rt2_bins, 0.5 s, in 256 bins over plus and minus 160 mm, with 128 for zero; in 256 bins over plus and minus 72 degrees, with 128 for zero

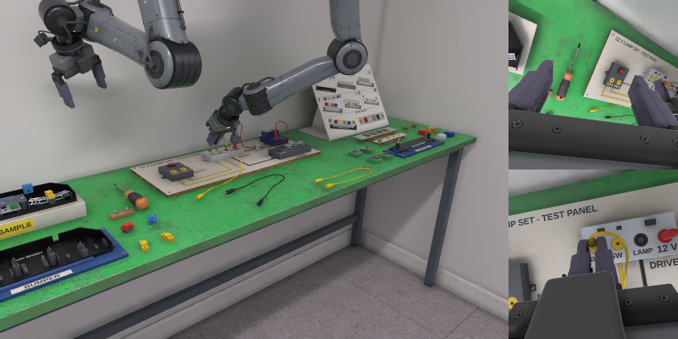R 341 -22 885, 62 16 -77, 26 -97 0, 10. L 216 367 1098, 36 -19 -91, 45 -82 35, 94. Base. Camera -950 412 1320, 84 -39 -37, -41 -91 2

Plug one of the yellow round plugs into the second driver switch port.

0 129 128 120 128 128 128 254 128 128 128 128 128 128 0 128 128 128
